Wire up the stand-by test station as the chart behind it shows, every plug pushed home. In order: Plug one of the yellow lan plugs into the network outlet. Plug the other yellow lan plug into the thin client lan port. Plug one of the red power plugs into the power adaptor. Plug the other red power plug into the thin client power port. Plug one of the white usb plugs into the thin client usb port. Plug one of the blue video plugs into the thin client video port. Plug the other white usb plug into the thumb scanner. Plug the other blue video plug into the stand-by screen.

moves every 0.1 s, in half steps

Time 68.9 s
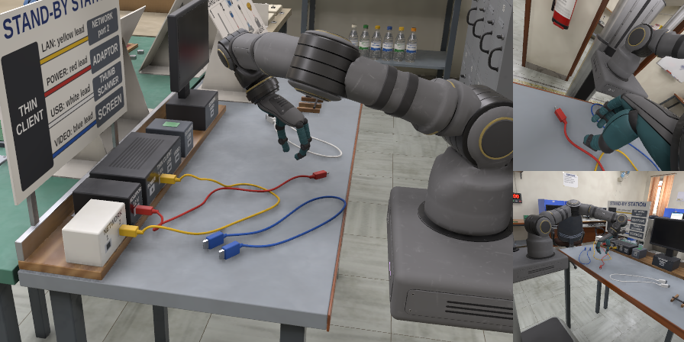C525 R519618528513598512570500428023t512521605i518557605m503557605e523559467

R532526524500552500500
R531532521500546500500
R527536520500538500500
R520528514500524500500
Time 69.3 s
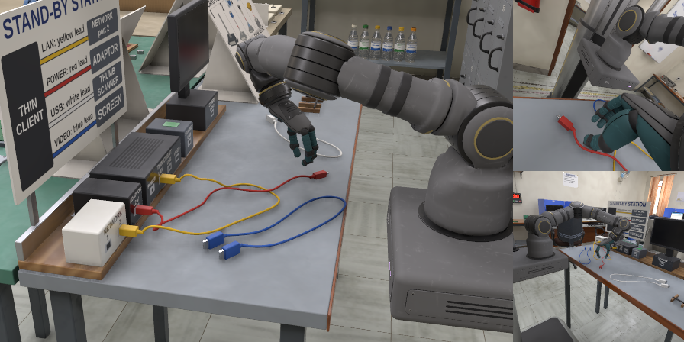C525 R524622530515598509552500415023t512521605i518557605m503557605e522561474

hold
R505506502
hold
hold
hold
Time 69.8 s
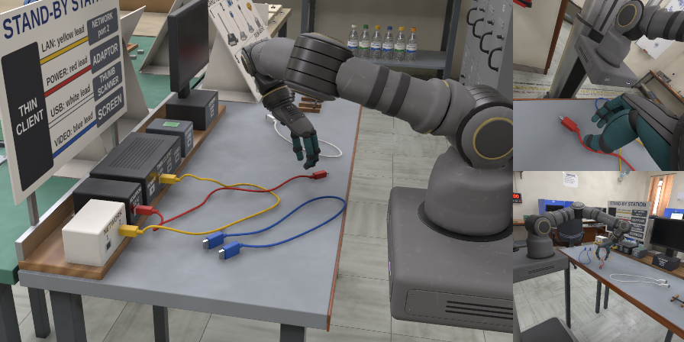C525 R525624531516598508547500412023t512521605i518557605m503557605e522562476

R518510508500498500500
R534522517501494502500
R542534521e495520510
R537540519
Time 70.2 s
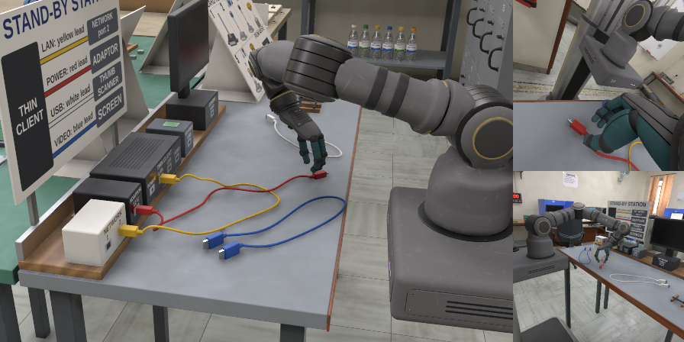C525 R530628533515599509549500413023t512521605i518557605m503557605e522563476

R526540512500496500500
R516536509
R508524505
R503514503
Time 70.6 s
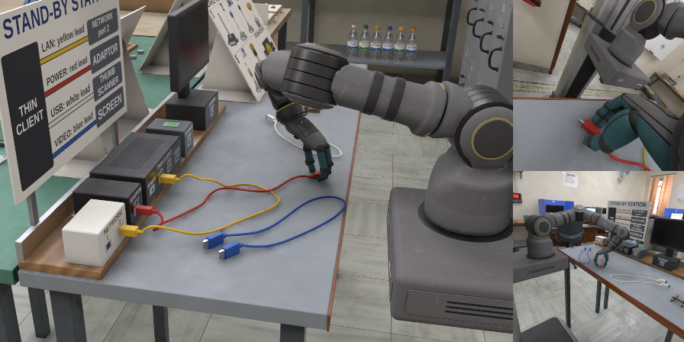C525 R532633535515599509550500414023t512521605i518557605m503557605e521566478

hold
hold
Rt500503500i500497500m500498500
R501504502t500506500i500495500m500496501
Ri500494500
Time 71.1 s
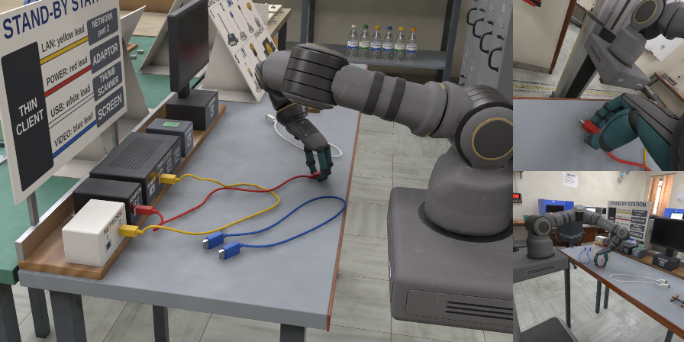C525 R532633535515599509550500414016t512525605i518553606m503555605e521566478

Rt500505500i500494500m500496501
Rt500505500i500494500m500495500
Rt500505500i500494500m500495500
Rt500500499i499499499m500495500
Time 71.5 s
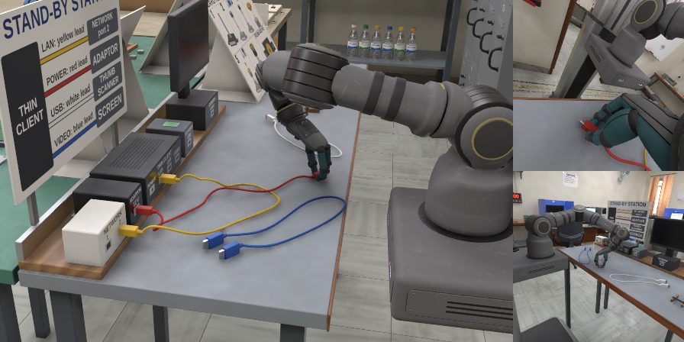C525 R532633535515599509550500414009t512528605i518549606m503550605e521566478

Rt501504498i499495498m501500500
Rt501511496i499492497m500499499
Rt502518494i499488496m500497499
Rt502520493i499487495m500496498
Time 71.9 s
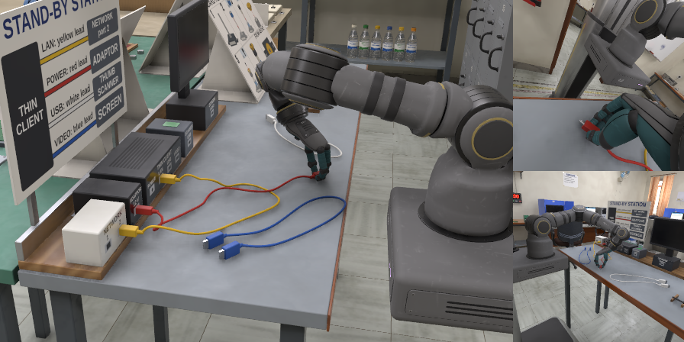C525 R532633535515599509550500414007t512529604i518548606m503550604e521566478

hold
Rt503518494
R498500501
R497484499
R495464498
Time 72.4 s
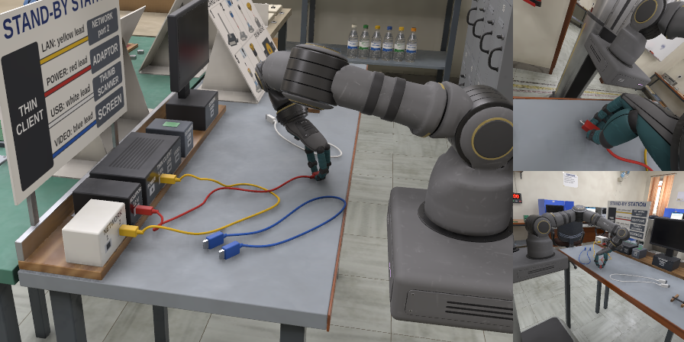C525 R532633535515599509550500414007t512530604i517548606m503550604e521566478

R491444493500490500500
R484434487500480500500t502515494i500488495m500496499
R481436482500466500500t502512496i500490497m500497500
R477442477499458498500
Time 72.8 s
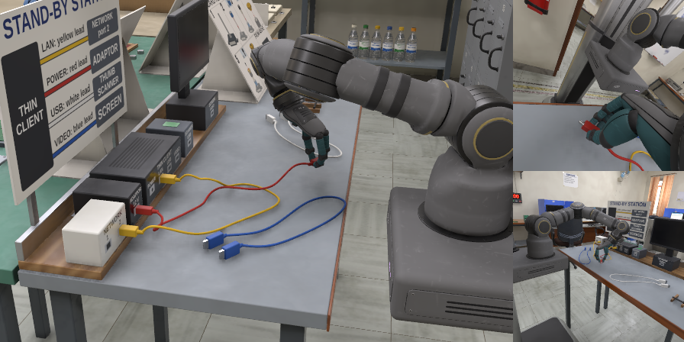C525 R530624533514599510557501418007t512529604i519548606m503551605e522562474

R474450475499452498500m500496499
R471458472499450498500
R468464471499448498500
R468468469500448500500
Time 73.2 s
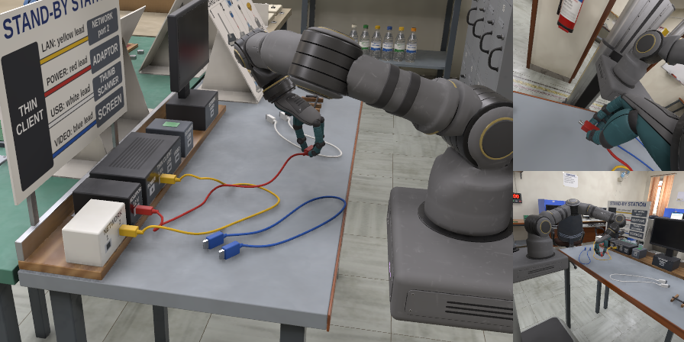C525 R526617529511598513577500436007t512529604i519548606m503551605e524558465

R466472470500448500500e512488440
R466478470500452500500
R475484477499464498500
R484492487
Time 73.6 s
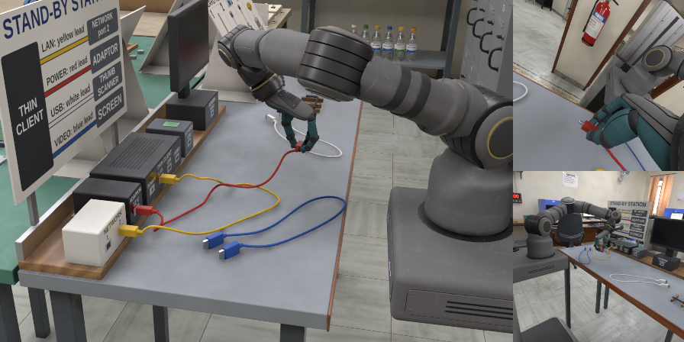C525 R521613525508598516591500458007t512529604i519548606m503551605e526556456

hold
hold
hold
R488496490498484501500
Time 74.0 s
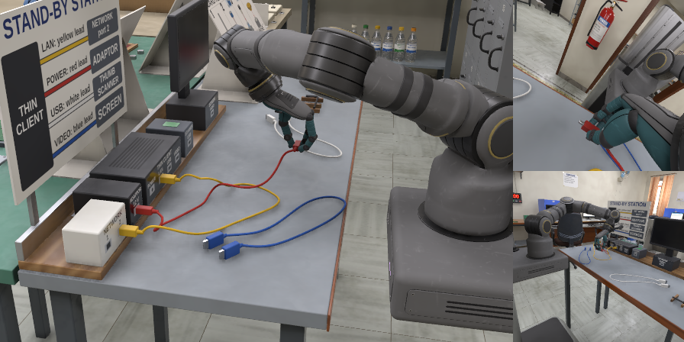C525 R520613524507598516592499461007t512529604i519548606m503551605e526556455

R475492479498468501500
R465488468500456500500
R461488463500450500500
R458492460500448500500
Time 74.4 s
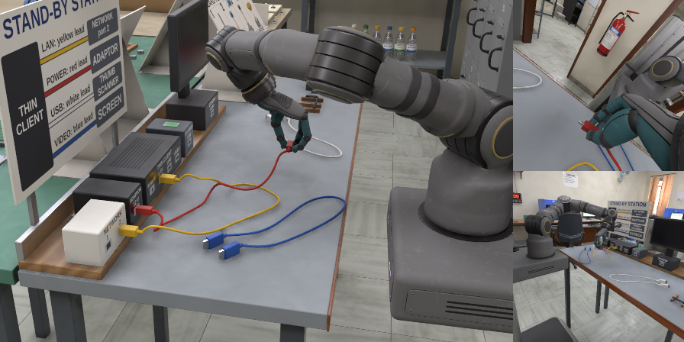C525 R516611520504599517598499480007t512529604i519548606m503550605e529554449

R455494459500448500500
R453496458500448500500
R453498458500448500500
R453500460499448498500
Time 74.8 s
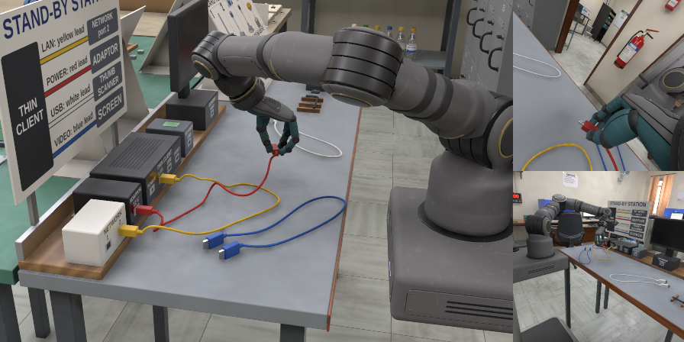C525 R508611513499599517600499508007t512529604i519548606m503550605e533552442

R456502461499448498500t503513496i498490496m501496498
R457502463500448500500
R457502465500448500500
R460504466500448500500
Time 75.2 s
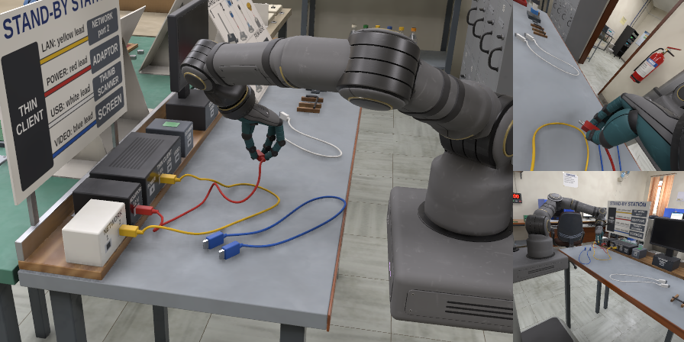C525 R501611507495599516594499535007t512529605i517548606m504550605e537551436

R462504467500448500500
R465506468500448500500
R466506470500448500500
R466508472500448500500
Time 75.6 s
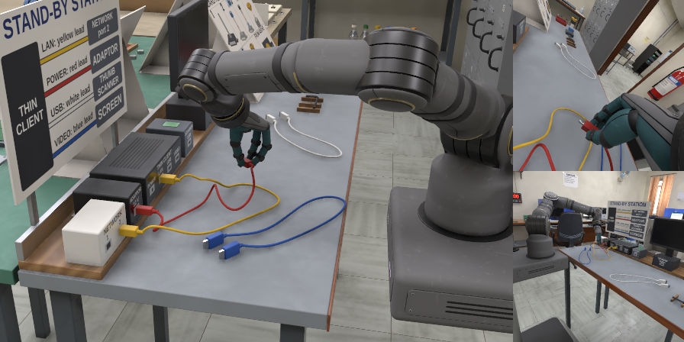C525 R496612502491599515580498559007t512529605i517548606m504550605e541550431

R469508473500448500500
R470510475500448500500
R472512476500448500500
R472514481500448500500
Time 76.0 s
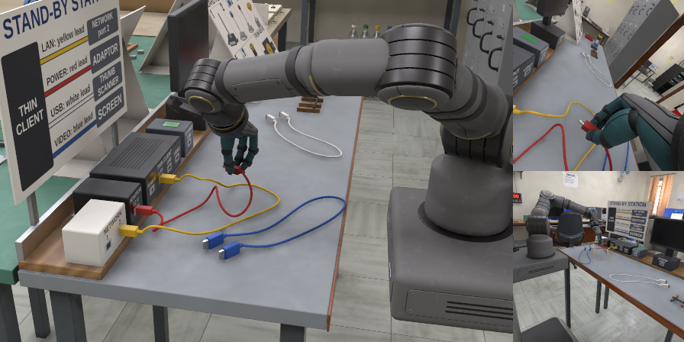C525 R491614498488599512561498579007t512529605i517548606m504550605e546548428

R472518482499448498500e523492487
R471520485499448498500e518494491
R470526488499450498500
R469530492498456501500
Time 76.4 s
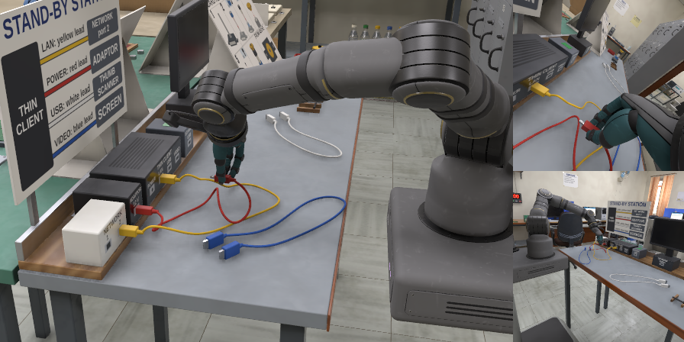C525 R486617495486599508537498593007t512529605i517548606m504550605e549547427

R471536496498464501500
R478528499
R487518500500488500500
R494506502
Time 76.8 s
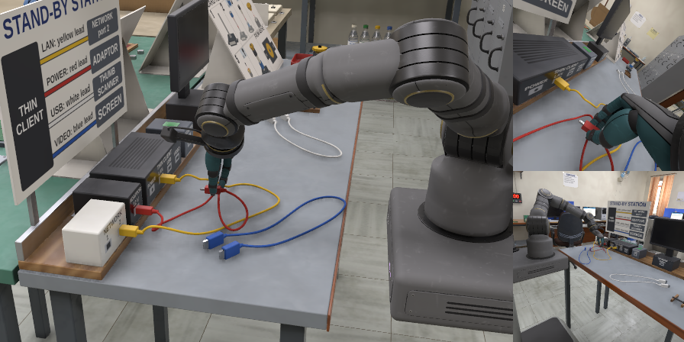C525 R482621494485599505522499598007t512529605i517548606m504550605e549547427

hold
hold
R475504507500502500500
R452508513500506500500
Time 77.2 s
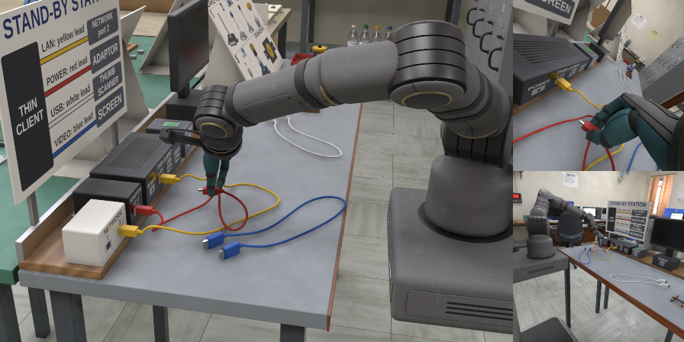C525 R481622494485599505522498598007t512529605i517548606m504550605e548547427

R428512518498510501500
R416514522498514501500
R420512521498512501500t502516494i500488495m499496498
R432510518498510501500t503517494i500487495
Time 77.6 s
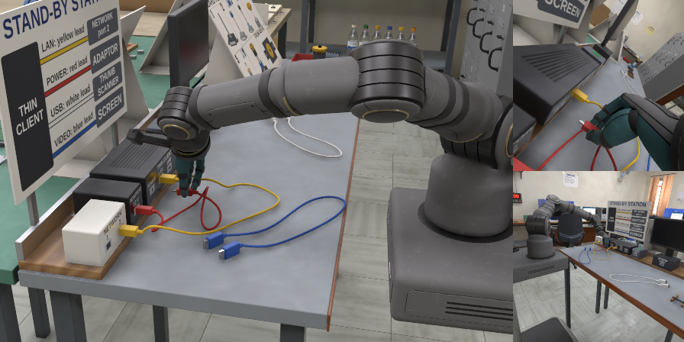C525 R469624497486599506528499596007t512529605i518548606m503550605e538554433

R446506515t503518494m500495498
R459504511500504500500t503518493
R473502508
hold
